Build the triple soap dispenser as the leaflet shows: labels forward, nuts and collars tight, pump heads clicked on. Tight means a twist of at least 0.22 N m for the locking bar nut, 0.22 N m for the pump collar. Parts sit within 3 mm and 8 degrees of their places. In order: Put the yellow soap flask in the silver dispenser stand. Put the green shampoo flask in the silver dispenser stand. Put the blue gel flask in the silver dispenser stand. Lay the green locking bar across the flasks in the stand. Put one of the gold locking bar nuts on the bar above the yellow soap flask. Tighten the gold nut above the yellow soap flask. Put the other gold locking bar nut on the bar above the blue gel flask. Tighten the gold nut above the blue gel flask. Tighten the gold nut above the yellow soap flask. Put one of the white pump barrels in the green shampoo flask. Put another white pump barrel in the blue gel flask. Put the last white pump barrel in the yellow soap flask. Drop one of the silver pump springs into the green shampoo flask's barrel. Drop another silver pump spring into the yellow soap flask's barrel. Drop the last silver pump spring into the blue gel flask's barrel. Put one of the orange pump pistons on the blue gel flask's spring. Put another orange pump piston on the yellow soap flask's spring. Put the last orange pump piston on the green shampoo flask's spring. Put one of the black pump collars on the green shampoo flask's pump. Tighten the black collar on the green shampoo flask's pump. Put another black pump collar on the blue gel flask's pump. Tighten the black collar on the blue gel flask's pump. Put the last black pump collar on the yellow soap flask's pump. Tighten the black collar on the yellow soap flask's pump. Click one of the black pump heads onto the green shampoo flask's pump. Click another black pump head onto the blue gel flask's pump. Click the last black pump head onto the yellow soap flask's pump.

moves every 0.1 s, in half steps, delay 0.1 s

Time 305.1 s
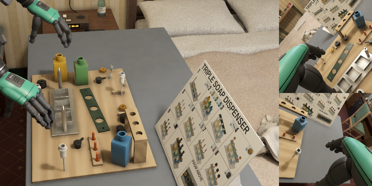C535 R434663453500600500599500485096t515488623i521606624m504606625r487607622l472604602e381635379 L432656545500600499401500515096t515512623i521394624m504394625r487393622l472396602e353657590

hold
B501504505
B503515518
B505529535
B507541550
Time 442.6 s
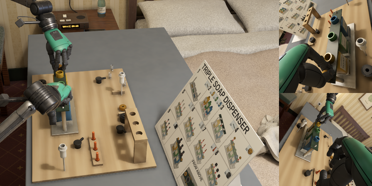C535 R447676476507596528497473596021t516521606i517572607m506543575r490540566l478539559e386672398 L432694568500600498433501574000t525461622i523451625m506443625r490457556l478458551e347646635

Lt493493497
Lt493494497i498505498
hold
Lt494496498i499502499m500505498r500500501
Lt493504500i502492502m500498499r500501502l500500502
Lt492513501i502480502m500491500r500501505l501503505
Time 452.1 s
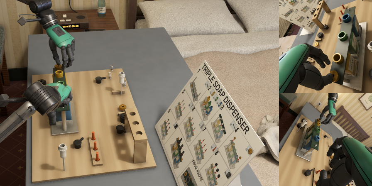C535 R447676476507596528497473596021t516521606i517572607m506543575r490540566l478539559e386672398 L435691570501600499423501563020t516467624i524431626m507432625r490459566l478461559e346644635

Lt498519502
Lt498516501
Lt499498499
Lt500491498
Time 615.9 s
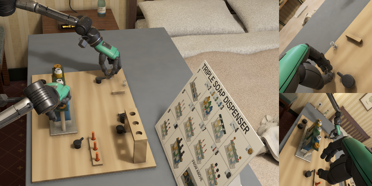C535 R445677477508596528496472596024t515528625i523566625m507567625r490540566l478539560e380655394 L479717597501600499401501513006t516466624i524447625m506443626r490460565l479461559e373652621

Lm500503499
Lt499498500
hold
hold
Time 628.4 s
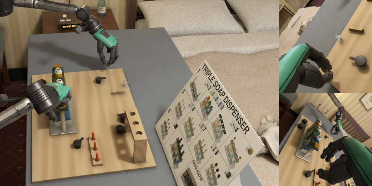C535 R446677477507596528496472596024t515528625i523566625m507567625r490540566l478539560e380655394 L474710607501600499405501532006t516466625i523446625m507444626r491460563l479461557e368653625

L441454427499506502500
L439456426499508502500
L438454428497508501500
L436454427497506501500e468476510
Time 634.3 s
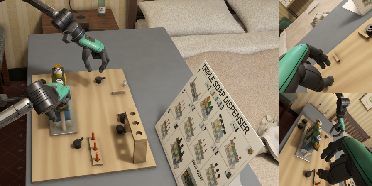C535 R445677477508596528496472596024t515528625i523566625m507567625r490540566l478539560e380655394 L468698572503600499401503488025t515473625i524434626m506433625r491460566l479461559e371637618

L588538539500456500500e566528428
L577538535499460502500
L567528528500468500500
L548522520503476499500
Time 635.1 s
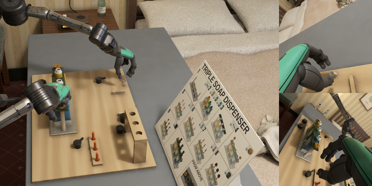C535 R446677477508596528496472596024t515528625i523566625m507567625r490540566l478539560e380655394 L494710583501600499415500447025t515473625i524434626m506433625r491460566l479461559e391649595

hold
L500508500t500499500i500501500m500501500
L498518499
L498528499
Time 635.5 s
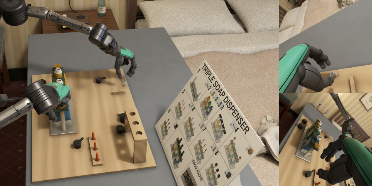C535 R445677477508596528496472596024t515528625i523566625m507567625r490540566l478539560e380655394 L494711583502600500415501447025t515473625i524434626m506433625r491460566l479461559e391649595

L499532502
L500526500
L500516500
L498506499
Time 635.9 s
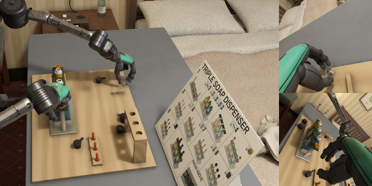C535 R446677477508596528496472596024t515528625i523566625m507567625r490540566l478539560e380655394 L494717583502600499415501447023t515473625i524434626m506434625r491460566l479461559e391652595

hold
hold
Lt500496500i500504500m500503500
L500500500t500494500i500506500m500505500
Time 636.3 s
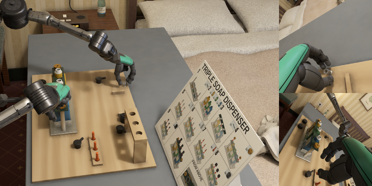C535 R445677477508596528496472596024t515528625i523566625m507567625r490540566l478539560e380655394 L494717583502600500415501447023t515472625i524435626m506434625r491460566l479461559e391653595

Lt500494500i500506500m500505500
Lt500494500i500506500m500505500
Lt500495500i500506500m500505500
Lt500494500i500506500m500506500
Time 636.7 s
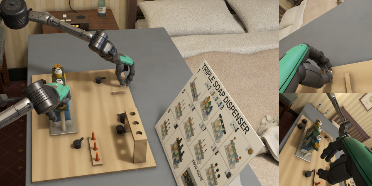C535 R445677477508596528496472596024t515528625i523566625m507567625r490540566l478539560e380655394 L494718583502600500415501447009t515465625i524442626m506440626r491460566l479461559e391653595

Lt500498499i500505499m500501499
Lt500497498i499501499m500502498r499500499
Lr499500498l500500499
Lt500497499l500500498
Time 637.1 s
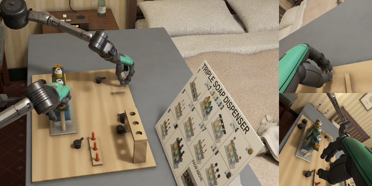C535 R445677477508596528496472596024t515528625i523566625m507567625r490540566l478539560e380655394 L494718583502600500415501447005t515464624i523447625m506441626r490460565l479461559e391653595

Lr500500498
hold
hold
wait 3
L496490498
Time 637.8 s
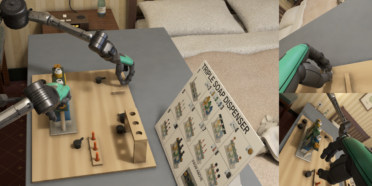C535 R445677477508596528496472596024t515528625i523566625m507567625r490540566l478539560e380655394 L494718583502600500415501447005t515464624i523446625m506441625r490460563l478461557e391653595

L493478492500502500500
L481466479500506500500e488468514
L469460464500512500500e482458522
L453454447500518500500e475454530
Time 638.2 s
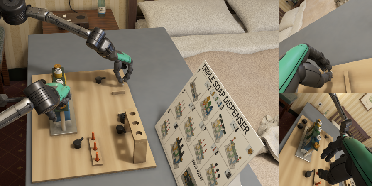C535 R446677477507596528496472596024t515528625i523566625m507567625r490540566l478539560e380655394 L491713580502600500414501450005t515464624i523446625m506441625r490460563l478461557e390649596

L440454433499522502500e470452532
L434454423499524502500e470452527
L431456420499526502500
L429458419499526502500
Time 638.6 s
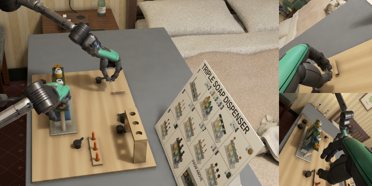C535 R445677477507596528496472596024t515528625i523566625m507567625r490540566l478539560e380655394 L479703566502600500407502464005t515464624i523446625m506441625r490460563l478461557e384639603

L431454420499526502500
L428456420499526502500e478466509
L429456419499526502500e481466502
L429456419499526502500e484472501
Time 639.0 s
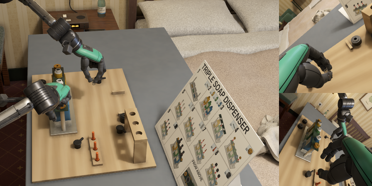C535 R445677477508596528496472596024t515528625i523566625m507567625r490540566l478539560e380655394 L464694549502600499402502482005t515464624i523446625m506441625r490460563l478461557e379632606

L429458419499526502500e488476496
L431458420499526502500e489472490
L434462423499526502500
L441472431499522502500
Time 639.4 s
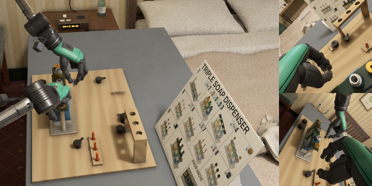C535 R446677477507596528496472596024t515528625i523566625m507567625r490540566l478539560e380655394 L449686532501600499400501501005t515464624i523446625m506441625r490460563l478461557e376626605

L452482444500518500500
L469492464500512500500
L483500480499508502500
L491502491
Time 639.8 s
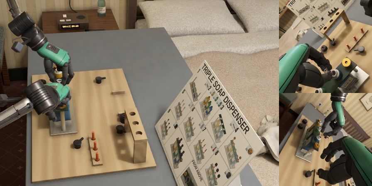C535 R445677477508596528496472596024t515528625i523566625m507567625r490540566l478539560e380655394 L440683522501600499401501512005t515464624i523446625m506441625r490460563l478461557e376623603

hold
hold
hold
L505504503497500501500
L507510504496500500500
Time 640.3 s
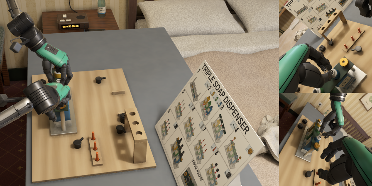C535 R445677477508596528496472596024t515528625i523566625m507567625r490540566l478539560e380655394 L440683521500600499401500514005t515464624i523446625m506441625r490460563l478461557e376624602

L505508503
hold
hold
hold
L500502500
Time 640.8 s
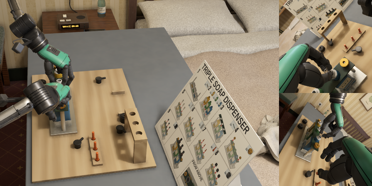C535 R445677477508596528496472596024t515528625i523566625m507567625r490540566l478539560e380655394 L441684522500600497401501514005t515464624i523446625m506441625r490460563l478461557e376625603

L500506500
L500508500
L501508498
L501508498
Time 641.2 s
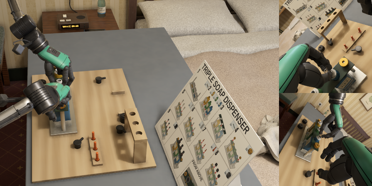C535 R445677477508596528496472596024t515528625i523566625m507567625r490540566l478539560e380655394 L441686522500600497401501514005t515464624i523446625m506441625r490460563l478461557e377625603

L500510500e500496496
L500508500
hold
hold
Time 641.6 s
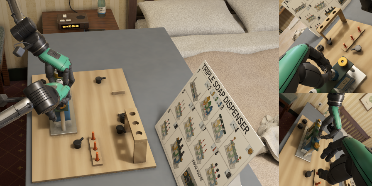C535 R445677477508596528496472596024t515528625i523566625m507567625r490540566l478539560e380655394 L441687521500600497401501514005t515464624i523446625m506441625r490460563l478461557e377625603

hold
Lt499499500m500501500
Lt499500500m500501500
Lt500501500i500499500m500499500
Lt500502500i500498500m500498500
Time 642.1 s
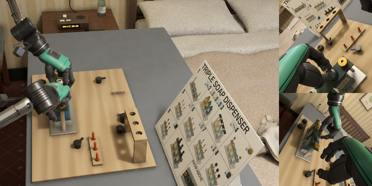C535 R445677477508596528496472596024t515528625i523566625m507567625r490540566l478539560e380655394 L441687521500600497401501514006t515464625i523446625m506441626r490460563l478461557e377625603

Lt501502500i500497500m500497500
Lt500503500i500496500m500497500
Lt500505500i500492501m500496500r500500501l500500501
Lm500498500r500500502l500500502
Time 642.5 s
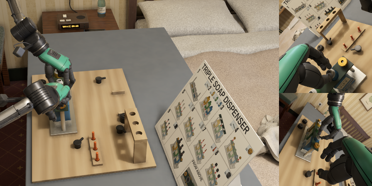C535 R445677477508596528496472596024t515528625i523566625m507567625r490540566l478539560e380655394 L441687521500600497401501514011t515467625i523443625m506438626r490460563l478461557e377625603

Li501495500
Lr500500502l501500501
hold
hold
hold
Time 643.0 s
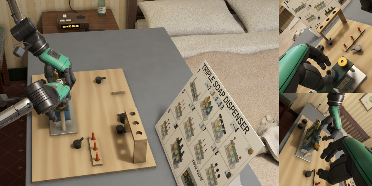C535 R445677477508596528496472596024t515528625i523566625m507567625r490540566l478539560e380655394 L441687521500600497401501514020t515471625i524436625m506436626r490460566l479461559e377625603

hold
R507506499497502501500t500501500i500499500m500498500 L498492504
R518518500495506502500 L495484509500504500500
R530532502492510503500 L491478522501510498500
R542544501489516503500 L485476542502516496500
R555558502484520505500 L480478566501524494500
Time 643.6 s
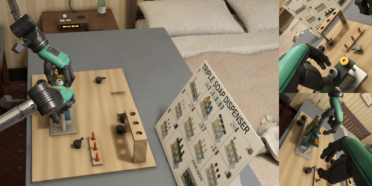C535 R449681477507597525500475597021t515529625i523565625m507565625r490540566l478539560e382655395 L440685524501600497401501517020t515471625i524436625m506436626r490460566l479461559e375625605

R566566503481522506500 L475480584500530491500e435528583
R570572504480524508500 L471486595500534491500e419540591
R571570503482524509500 L468490601500538491500e410550587
R563562501485522508500 L469494603498540490500e402560580
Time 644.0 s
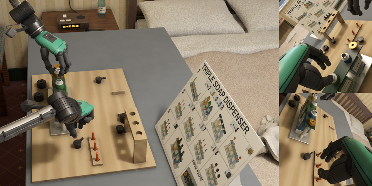C535 R462695477505599511516488598021t515529625i523565625m507565625r490540566l478539560e390654401 L435680540506600497407507537020t515471625i524436625m506436626r490460566l479461559e362631622

R551552501487518504500 L469494603498538490500
R536538500490512502500 L468492605498538490500
R522524500495508502500 L468492605496540491500
R510510498497504501500 L468494605496540491500
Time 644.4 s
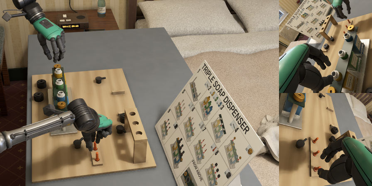C535 R473706477500600501529499596021t515529625i523565625m507565625r490540566l478539560e399654408 L429679562513599493422515561020t515471625i524436625m506436626r490460566l479461559e341644637

R503504499 L470494606496538491500
L471494604495538493500
L472494603495538493500
R500498500 L475494593494536495500
